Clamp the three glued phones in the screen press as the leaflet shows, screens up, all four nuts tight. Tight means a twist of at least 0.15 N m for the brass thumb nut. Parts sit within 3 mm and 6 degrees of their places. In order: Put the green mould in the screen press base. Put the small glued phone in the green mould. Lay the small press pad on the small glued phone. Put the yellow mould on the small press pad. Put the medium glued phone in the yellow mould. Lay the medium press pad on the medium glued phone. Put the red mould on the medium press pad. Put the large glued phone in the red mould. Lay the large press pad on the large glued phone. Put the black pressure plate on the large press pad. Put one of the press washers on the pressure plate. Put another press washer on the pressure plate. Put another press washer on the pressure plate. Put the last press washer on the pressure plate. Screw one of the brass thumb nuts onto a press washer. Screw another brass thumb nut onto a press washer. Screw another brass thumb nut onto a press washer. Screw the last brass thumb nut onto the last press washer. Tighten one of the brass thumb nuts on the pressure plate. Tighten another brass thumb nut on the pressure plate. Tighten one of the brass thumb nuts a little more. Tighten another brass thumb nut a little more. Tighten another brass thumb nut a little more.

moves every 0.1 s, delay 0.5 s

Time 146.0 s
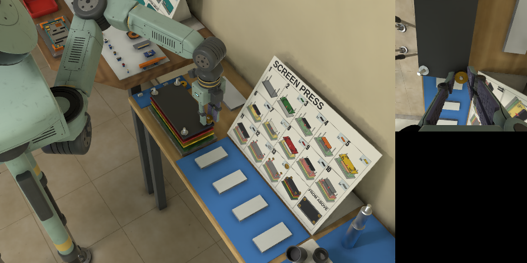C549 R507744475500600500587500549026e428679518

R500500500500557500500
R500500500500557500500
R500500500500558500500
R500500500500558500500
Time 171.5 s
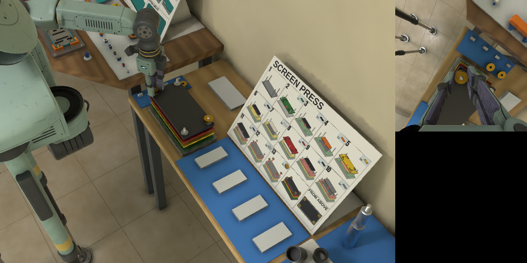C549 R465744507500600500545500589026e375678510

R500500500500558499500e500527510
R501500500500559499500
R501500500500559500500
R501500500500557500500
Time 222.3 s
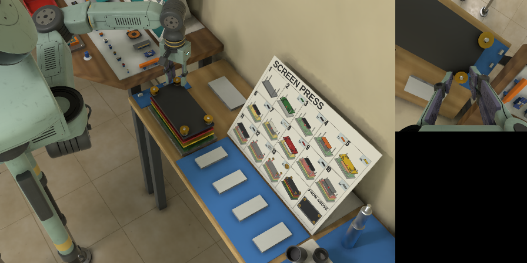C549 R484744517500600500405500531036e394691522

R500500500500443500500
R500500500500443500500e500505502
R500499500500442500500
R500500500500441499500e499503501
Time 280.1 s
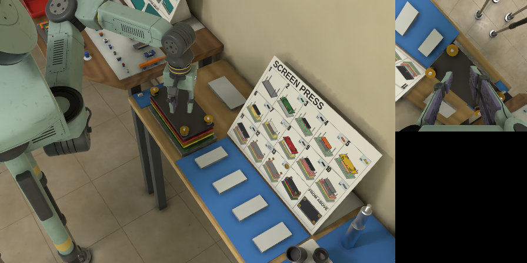C549 R487735483500600500400500506037e403681520

R496502533501443500500e493500498
R497504523501443500500e496501499
R498506513501442500500e498500499
R499510505500443500500e500505502
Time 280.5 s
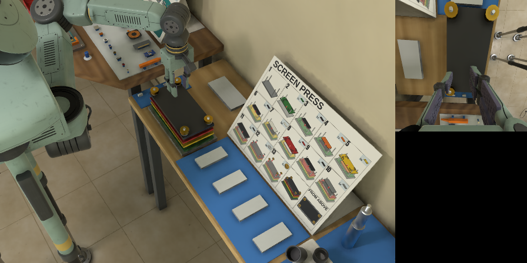C549 R485735504500600499428499430037e395682519

R500513502500443500500e499502501
R500515500500443500500e500508503
R500513500501444500500e500506502
R501511499500449500500
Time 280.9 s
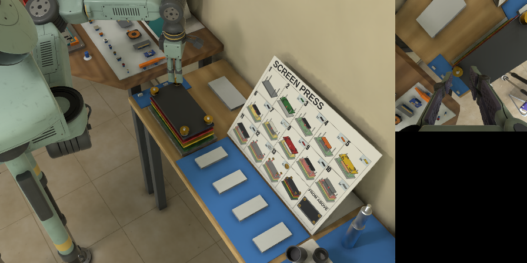C549 R483736517500600500503500400037e393682518

R500507500500460500500
R499504500500474500478e499501500
R500502500500488500500e499506502
R500501500500497500500
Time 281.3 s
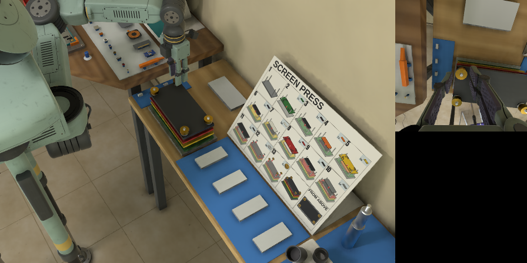C549 R483741518500600500569500428037e393684519

hold
hold
hold
R500500500500506500500
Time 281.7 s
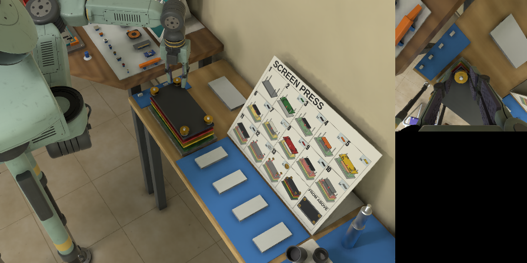C549 R483744517500600500598500480033e393684519

R500500500500517500500
R500500500500531500500
R500500500500544500500
R500500500500552500500
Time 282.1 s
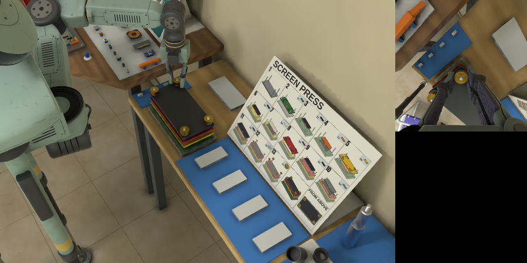C549 R483744517500600500598500481026e393684519

R500500500500555500500
R500500500500554500500
R500500500500555500500
R500500500500556500500
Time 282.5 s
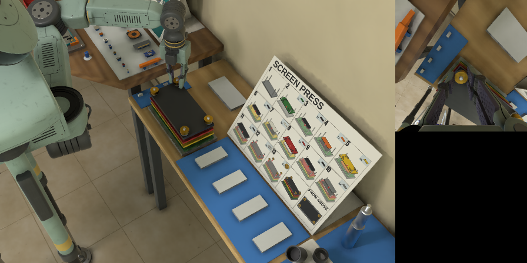C549 R483745517500600500587500451025e393688520

R500500500500555500500
R500500500500555500500e501503501
R500500500500556500500e501499500
R500500500500555500500
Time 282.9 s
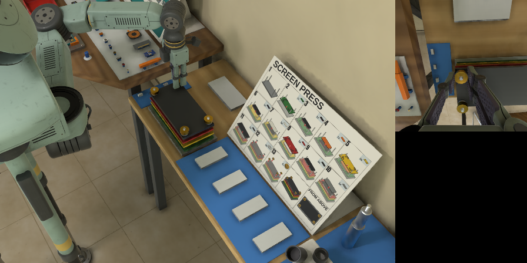C549 R483745517500600500537500407025e393693522

R500499500500555500500e501504501
R500499500500556500500e500495499
R500499500500556500500
R500499500500555500500e501505501
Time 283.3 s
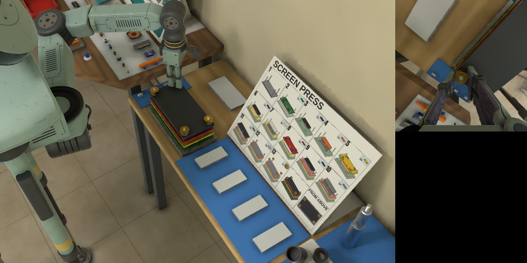C549 R483745517500600500449500414025e394697523

R500499500500556500500e500496499
R500499500500555500500
R500500500500556500500e501504501
R499500500500550500500e500501500
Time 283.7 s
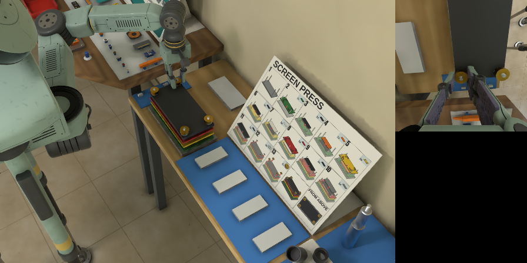C549 R483745517500600500403500476025e394698523

R500500500500536500500e499491498
R500500501500522500500
R501500501501512500500
R501500501501507500500
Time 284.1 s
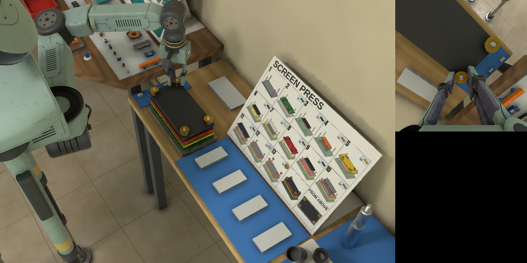C549 R484745517500600500415500553026e394699523

hold
R501500500
hold
hold
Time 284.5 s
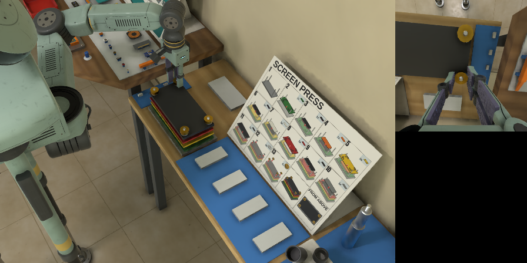C549 R483745517500600499446501584026e394697523

R501500500500511500500
R501500500500520500500
R501500500500520499500
R500500500500514499500
R499500500500508500500
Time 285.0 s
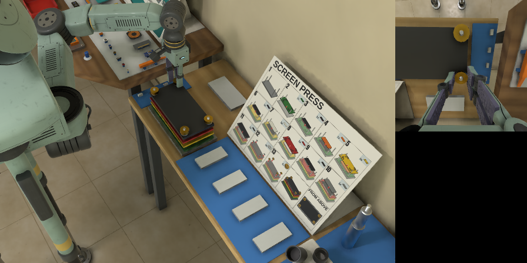C549 R483745517500600500450500587026e394697523

hold
hold
R500500500500501500515
R500500500500501500511
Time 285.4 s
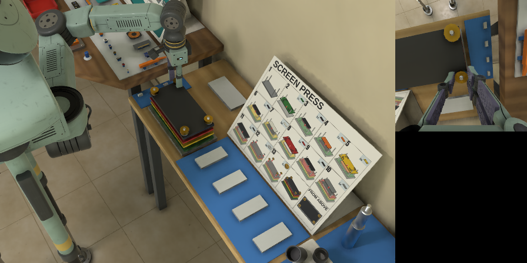C549 R484744517500600500470500595026e395699523

hold
hold
R500498500
R499490499500499500500
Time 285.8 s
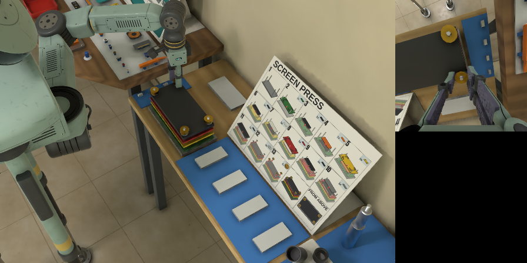C549 R483744517500600500475500597027e394699523

R498481497500496500500
R495472493500490500500
R492468489500484500540e496476493
R491470486500481500540e493474491
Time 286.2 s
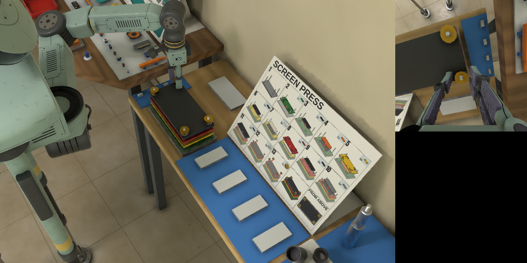C549 R483744517500600500475500597037e394699523

R491474485500480500540
R491478485499480501540
R491479486499480501540
R491482486500480500540
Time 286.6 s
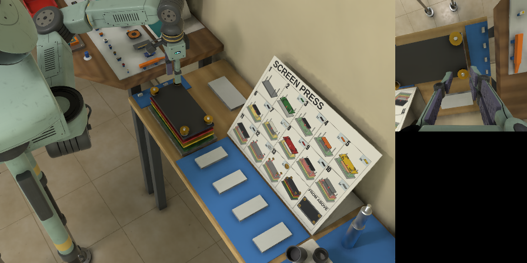C549 R481734514500600500463500593037e393692522

R491484486500480500540
R491486486499481500540
R491486485499480500536e494491494
R491487486500480500500e496498498
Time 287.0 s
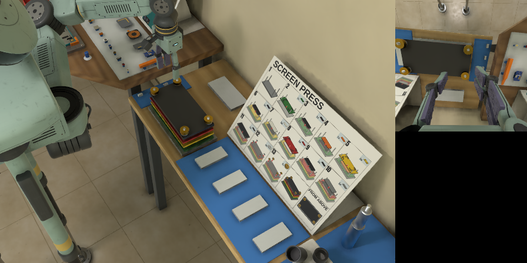C549 R478724508500600500437500578067e390683518

R492489486500481500500e496497497
R493492487499482500500e496498497
R493494488499484500500e498502500
R494500492500488500500e499506502
